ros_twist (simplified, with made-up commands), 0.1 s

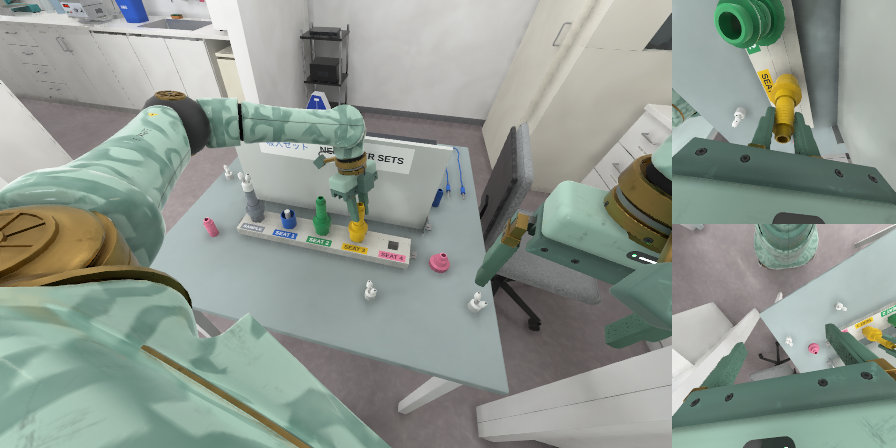R 344 -48 331, 0 0 -100, -12 99 0, 110. L 499 279 127, -2 -26 -97, 100 -8 0, 25. Base. Head 39 48. Camera 120 49 576, 52 42 -74, 63 -78 0

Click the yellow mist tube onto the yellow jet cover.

right_twist: {linear: {x: 0.000, y: 0.000, z: 0.000}, angular: {x: 0.00, y: 0.00, z: 0.00}}
right_gripper: {position: 0.110}
left_twist: {linear: {x: 0.003, y: -0.002, z: -0.013}, angular: {x: 0.00, y: 0.00, z: 0.00}}
left_gripper: {position: 0.016}
cmd_vel: {linear: {x: 0.000, y: 0.000}, angular: {z: 0.00}}
head: {pan: 0.00, tilt: 0.00}
